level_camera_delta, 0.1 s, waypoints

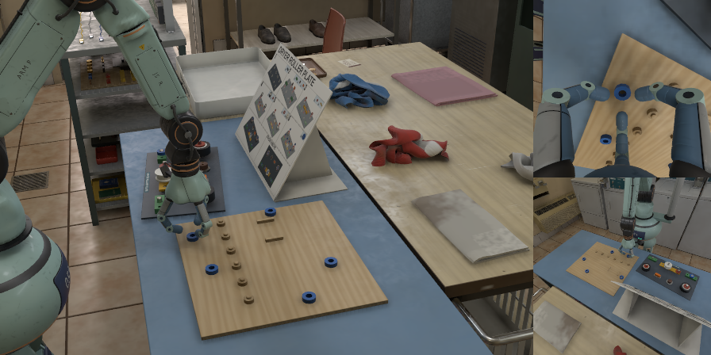R -198 794 1259, -1 100 0, 99 0 15, 39, tips 0 -27 133, 23 14 133, -24 13 133. Base. Camera 1685, -2 47 88, 100 4 0

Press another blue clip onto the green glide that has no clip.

R500505500500500500499t500500500i500500500m501499500 B500500500
